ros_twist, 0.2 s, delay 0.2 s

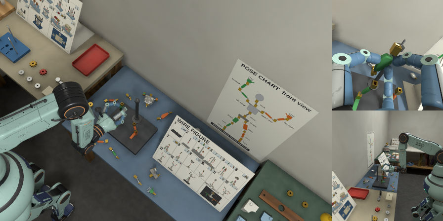R 516 -213 877, 99 -9 -6, -10 -99 -4, 19, tips 0 -23 132, 13 10 131, -10 7 131. Base. Camera 17 -648 2192, 41 18 -89, 56 -82 9

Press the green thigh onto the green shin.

twist: {linear: {x: -0.010, y: -0.021, z: -0.021}, angular: {x: 0.00, y: 0.04, z: -0.07}}
gripper: {position: 0.004}
thumb: {thumb_x: 0.000, thumb_y: 0.000, thumb_z: 0.000}
index: {index_x: 0.000, index_y: 0.000, index_z: 0.000}
middle: {middle_x: 0.000, middle_y: 0.000, middle_z: 0.000}
cmd_vel: {linear: {x: 0.000, y: 0.000}, angular: {z: 0.00}}
